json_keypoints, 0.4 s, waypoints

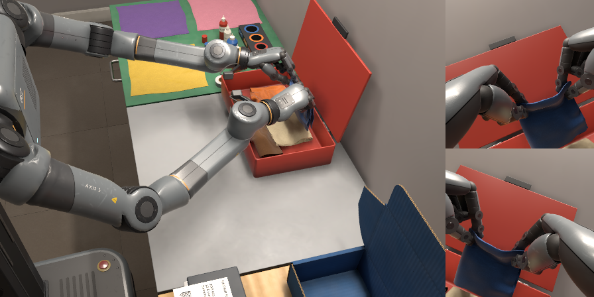R 786 24 150, 65 34 -68, 73 -3 68, 0, tips 15 38 124, 24 54 126, 6 45 63, -14 43 57. L 788 118 153, 62 -40 -67, -73 3 -69, 0, tips 16 -38 124, 24 -53 126, 6 -45 63, -14 -43 56. Base. Camera 300 -844 971, 20 67 -72, 96 -28 1
{"right": {"points": [707.6, -17.5, 231.3, 778.4, 23.8, 143.1, 793.0, 23.3, 156.8], "thumb": [15.3, 37.6, 124.2], "index": [24.0, 53.6, 125.9], "middle": [5.6, 44.6, 63.3], "ring": [-13.5, 42.5, 56.5]}, "left": {"points": [713.4, 166.7, 233.5, 780.2, 118.4, 145.7, 794.8, 117.7, 159.4], "thumb": [15.6, -38.2, 124.3], "index": [23.9, -52.5, 125.5], "middle": [5.6, -44.8, 63.3], "ring": [-13.5, -42.6, 56.1]}, "base": [0.0, 0.0, 0.000]}

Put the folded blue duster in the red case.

{"right": {"points": [716.0, -17.1, 226.4, 786.8, 24.3, 138.2, 801.5, 23.8, 152.0], "thumb": [17.7, 51.1, 119.5], "index": [22.1, 38.5, 120.0], "middle": [5.6, 44.6, 63.2], "ring": [-13.4, 42.6, 56.4]}, "left": {"points": [722.1, 168.8, 226.3, 789.1, 120.6, 138.7, 803.7, 120.0, 152.5], "thumb": [18.3, -52.0, 119.9], "index": [23.1, -37.3, 119.1], "middle": [5.6, -44.8, 63.2], "ring": [-13.4, -42.3, 56.3]}}
